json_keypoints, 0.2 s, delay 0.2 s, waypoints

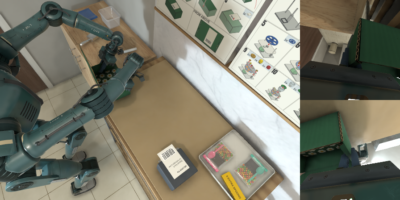R 450 -5 66, -62 -4 -79, 1 -100 4, 9. L 444 205 41, -62 -1 -79, 2 -100 0, 9. Base. Camera 354 -522 815, 27 46 -85, 88 -47 2
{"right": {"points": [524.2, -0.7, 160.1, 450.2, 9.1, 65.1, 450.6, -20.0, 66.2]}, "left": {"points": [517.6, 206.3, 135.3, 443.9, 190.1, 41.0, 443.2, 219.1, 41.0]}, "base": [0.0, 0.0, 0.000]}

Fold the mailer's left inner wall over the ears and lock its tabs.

{"right": {"points": [523.6, -0.5, 135.3, 449.9, 11.9, 39.3, 450.6, -28.0, 42.0]}, "left": {"points": [518.4, 208.3, 134.3, 444.6, 196.6, 39.8, 444.2, 216.6, 39.8]}, "base": [0.0, -0.1, 0.000]}
